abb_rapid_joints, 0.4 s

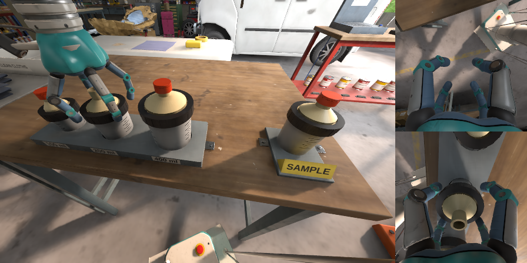R joints 80 6 -70 68 -104 89 -40, 435 68 90, -1 1 -100, 44 -90 -1, 91, tips 0 -52 123, 52 0 123, 0 52 123, -52 0 123. L joints 78 96 -74 126 -78 82 -44, 350 380 217, 0 0 -100, 0 -100 0, 58, tips 0 35 123, 35 0 123, 0 -36 123, -36 0 123. Torso joints 505. Base. Head -21 46. Camera 151 -29 250, 65 -25 -72, -36 -93 0
T_ROB_R: MoveAbsJ [79.5,5.7,-70.3,68.3,-104.2,88.8,-40.3], vmax, fine, tool0;
T_ROB_R: g_MoveTo 91.3;
T_ROB_R: Set_thumb [0.0,-52.4,123.4];
T_ROB_R: Set_index [52.3,0.0,122.8];
T_ROB_R: Set_middle [0.0,52.3,122.9];
T_ROB_R: Set_ring [-52.5,0.0,122.6];
T_ROB_L: MoveAbsJ [78.0,95.9,-74.1,125.6,-77.9,81.8,-43.7], vmax, fine, tool0;
T_ROB_L: g_MoveTo 57.8;
T_ROB_L: Set_thumb [0.0,35.5,123.4];
T_ROB_L: Set_index [35.3,0.0,123.2];
T_ROB_L: Set_middle [0.0,-35.7,123.1];
T_ROB_L: Set_ring [-35.6,0.0,123.2];
Set_torso [505.3];
Set_base [0.0,0.0,0.0];
Set_head [-21.0,46.1];

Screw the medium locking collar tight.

T_ROB_R: MoveAbsJ [81.7,6.6,-73.6,68.6,-101.0,85.9,-85.7], vmax, fine, tool0;
T_ROB_R: g_MoveTo 91.4;
T_ROB_R: Set_thumb [0.0,-52.3,123.4];
T_ROB_R: Set_index [52.6,0.0,122.7];
T_ROB_R: Set_middle [0.0,52.4,122.8];
T_ROB_R: Set_ring [-52.8,0.0,122.6];
T_ROB_L: g_MoveTo 58.0;
T_ROB_L: Set_thumb [0.0,35.5,123.6];
T_ROB_L: Set_index [35.1,0.0,123.4];
T_ROB_L: Set_middle [0.0,-35.4,123.5];
T_ROB_L: Set_ring [-35.9,0.0,123.6];
Set_base [0.3,0.0,0.0];
